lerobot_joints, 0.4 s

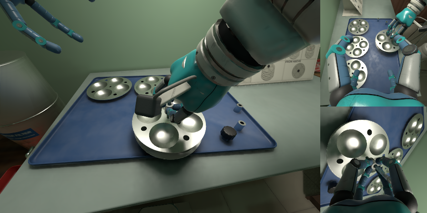R joints 69 36 -84 137 36 -85 127, 330 -49 104, 45 27 -85, 89 -24 40, 14, tips 0 -12 123, 15 0 123, 0 15 124, -12 0 123. L joints 61 65 -53 108 -59 55 -93, 438 131 243, -2 -79 -62, -72 -42 56, 114, tips 0 64 123, 64 0 123, 0 -64 123, -64 0 123. Torso joints 487. Base. Head -6 42. Camera 159 -9 257, 74 -8 -67, -10 -99 0
{"right_j1.pos": 69.3, "right_j2.pos": 36.2, "right_j3.pos": -83.8, "right_j4.pos": 137.0, "right_j5.pos": 36.0, "right_j6.pos": -85.2, "right_j7.pos": 127.0, "right_grip.pos": 11, "right_thumb_x.pos": 0.0, "right_thumb_y.pos": -11.9, "right_thumb_z.pos": 122.5, "right_index_x.pos": 15.1, "right_index_y.pos": 0.0, "right_index_z.pos": 123.4, "right_middle_x.pos": 0.0, "right_middle_y.pos": 15.1, "right_middle_z.pos": 123.9, "right_ring_x.pos": -12.2, "right_ring_y.pos": 0.0, "right_ring_z.pos": 122.9, "left_j1.pos": 60.9, "left_j2.pos": 64.9, "left_j3.pos": -53.3, "left_j4.pos": 107.9, "left_j5.pos": -58.9, "left_j6.pos": 55.1, "left_j7.pos": -92.8, "left_grip.pos": 90, "left_thumb_x.pos": 0.0, "left_thumb_y.pos": 63.5, "left_thumb_z.pos": 123.4, "left_index_x.pos": 63.5, "left_index_y.pos": 0.0, "left_index_z.pos": 123.1, "left_middle_x.pos": 0.0, "left_middle_y.pos": -63.9, "left_middle_z.pos": 123.0, "left_ring_x.pos": -63.6, "left_ring_y.pos": 0.0, "left_ring_z.pos": 123.2, "t1.pos": 486.8, "forward.pos": 0.0, "left.pos": 0.0, "turn_left.pos": 0.0, "pan.pos": -6.0, "tilt.pos": 42.1}

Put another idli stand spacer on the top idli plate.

{"right_j1.pos": 66.8, "right_j2.pos": 35.8, "right_j3.pos": -87.7, "right_j4.pos": 135.8, "right_j5.pos": 28.9, "right_j6.pos": -83.4, "right_j7.pos": 127.9, "right_grip.pos": 0, "right_thumb_x.pos": 0.0, "right_thumb_y.pos": -6.9, "right_thumb_z.pos": 120.1, "right_index_x.pos": 9.0, "right_index_y.pos": 0.0, "right_index_z.pos": 120.8, "right_middle_x.pos": 2.0, "right_middle_y.pos": 6.0, "right_middle_z.pos": 118.8, "right_ring_x.pos": -5.3, "right_ring_y.pos": 0.0, "right_ring_z.pos": 119.5, "left_j1.pos": 60.7, "left_j2.pos": 64.8, "left_j3.pos": -53.4, "left_j4.pos": 107.8, "left_j5.pos": -59.0, "left_j6.pos": 55.0, "left_j7.pos": -93.0, "left_grip.pos": 90, "left_thumb_x.pos": 0.0, "left_thumb_y.pos": 64.1, "left_thumb_z.pos": 123.1, "left_index_x.pos": 63.0, "left_index_y.pos": 0.0, "left_index_z.pos": 123.0, "left_middle_x.pos": 0.0, "left_middle_y.pos": -63.5, "left_middle_z.pos": 123.1, "left_ring_x.pos": -63.4, "left_ring_y.pos": 0.0, "left_ring_z.pos": 123.7, "t1.pos": 488.0, "forward.pos": 0.0, "left.pos": 0.0, "turn_left.pos": 0.0, "pan.pos": -6.0, "tilt.pos": 42.1}
